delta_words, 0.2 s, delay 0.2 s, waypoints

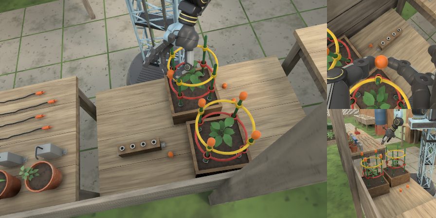R -45 683 469, -35 78 -51, -83 -1 55, 18, tips 0 -22 175, 30 94 176, 0 19 177, -30 102 174. Base. Camera 1158, -10 90 42, 99 11 0

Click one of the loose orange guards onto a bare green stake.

R right 30 down 1 away 31 cw 1 close 14t500527488i500499500m500460478r500505497 B501500500
